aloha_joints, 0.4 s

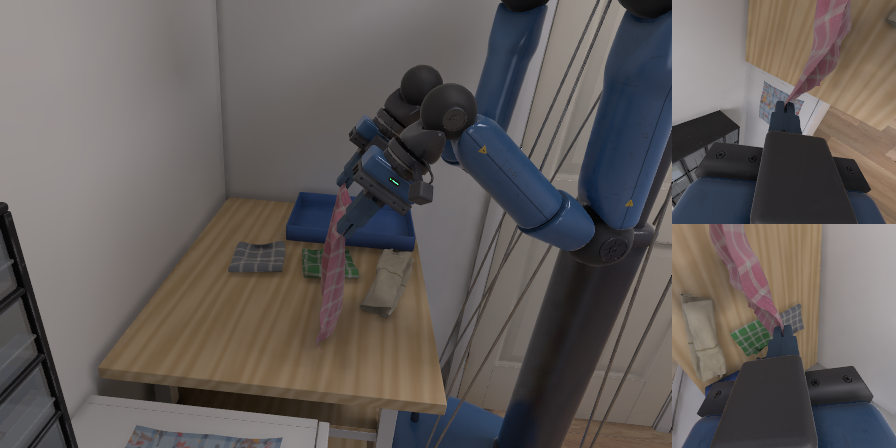R joints -44 3 126 -23 -102 -56, 440 15 278, 56 2 -83, 83 -1 56, 2. L joints 1 -11 141 2 -96 -90, 441 214 279, 56 -3 -83, -83 -1 -56, 2. Torso joints 838. Base. Camera 480 828 583, -3 -90 -44, -100 0 6
[0.023, -0.187, 2.456, 0.044, -1.676, -1.577, 0.02, -0.767, 0.057, 2.199, -0.393, -1.776, -0.979, 0.02, 0.838, 0.000, 0.000, 0.000]

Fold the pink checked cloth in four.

[0.023, -0.187, 2.456, 0.043, -1.676, -1.577, 0.04, -0.767, 0.057, 2.199, -0.393, -1.776, -0.979, 0.04, 0.838, 0.000, 0.000, 0.000]
